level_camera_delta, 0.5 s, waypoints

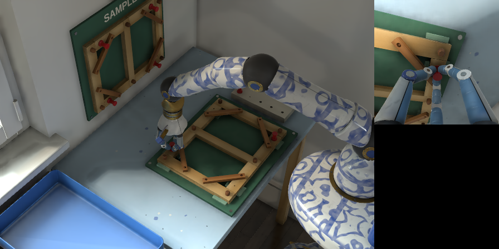R -50 1309 1148, -2 100 -1, -58 -1 81, 6, tips 0 -9 146, 10 6 146, -10 6 145. Base. Camera 1352, 0 72 69, 100 0 0

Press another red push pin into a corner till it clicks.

R500517500500500500510t500522486i474484479m525485480 B500500500
